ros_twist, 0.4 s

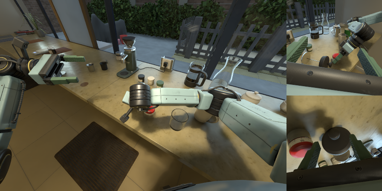R 459 -49 100, 59 4 -80, 41 85 35, 64. L 493 146 310, -6 -100 -7, -98 7 -19, 110. Camera 102 -18 488, 72 -16 -67, -21 -98 0

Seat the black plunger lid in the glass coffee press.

right_twist: {linear: {x: 0.032, y: 0.000, z: -0.039}, angular: {x: 0.01, y: 0.01, z: 0.02}}
right_gripper: {position: 0.059}
left_twist: {linear: {x: 0.000, y: 0.000, z: 0.000}, angular: {x: 0.00, y: 0.00, z: 0.00}}
left_gripper: {position: 0.110}
